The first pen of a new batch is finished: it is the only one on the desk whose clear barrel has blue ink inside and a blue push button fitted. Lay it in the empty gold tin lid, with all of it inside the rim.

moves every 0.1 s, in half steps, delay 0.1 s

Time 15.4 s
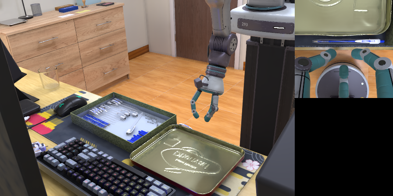C527 R531624451472591470466519592027t500480623i517510623m483510623e546515468

R492524484519500481500
R491520484520500483500
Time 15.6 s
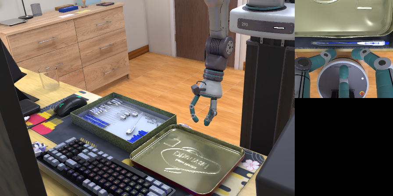C527 R530626450477594475467516593027t500480623i517510623m483510623e546516468

R489514487518500484500
R488510489516500486500
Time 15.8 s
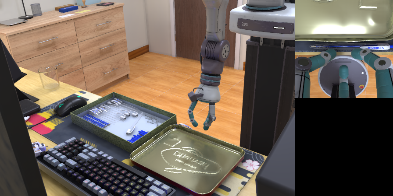C527 R529628449483597481467512594027t500480623i517510623m483510623e546517468

R487506487513500487500
R485502488511500490500
